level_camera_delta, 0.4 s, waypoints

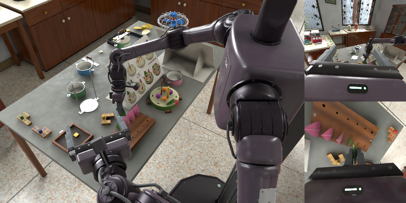R -160 877 795, -2 96 -29, -5 -29 -96, 10. L -144 450 368, -41 7 91, 91 0 41, 110. Base. Camera 1041, 0 71 70, 100 0 0

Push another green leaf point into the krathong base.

R549488578501448500490 L500500500 B500500500
